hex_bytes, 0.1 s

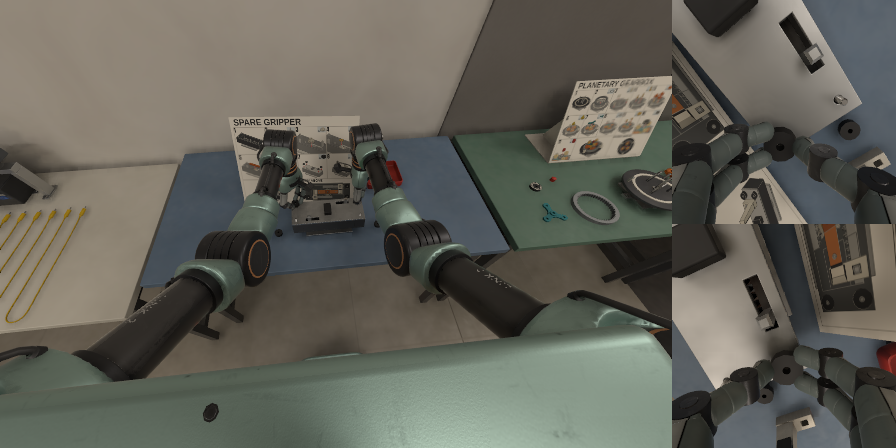R 74 634 517, 0 100 0, 22 0 97, 14, tips 0 -16 144, 12 16 146, -12 15 146. L -136 633 494, 0 100 0, -54 0 -84, 14, tips 0 15 144, 12 -16 145, -12 -16 145. Base. Camera 1530, 0 84 54, 100 0 0

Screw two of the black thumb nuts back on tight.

8067FE8007FE7FBABAFFF8008008008008008008008008007F88037F47FB806AB5FFA800800800800800800800800800800800800
